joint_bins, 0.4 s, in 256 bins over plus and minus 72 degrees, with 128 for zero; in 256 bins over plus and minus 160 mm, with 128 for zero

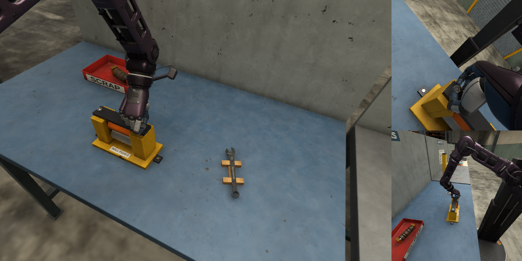R joints 4 119 -94 94 -16 60 -11, 8 -500 121, 0 -1 -100, -36 93 -1, 7, tips 14 25 91, 15 54 92, 6 36 62, -8 33 54, -18 33 48. Torso joints 741. Base. Camera -327 -205 573, 34 -60 -72, -84 -54 5

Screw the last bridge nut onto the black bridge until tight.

104 138 149 159 66 95 119 21 128 128 128 128 128 128 128 128 128 128 128 128 128 128 129 128 128 128 128
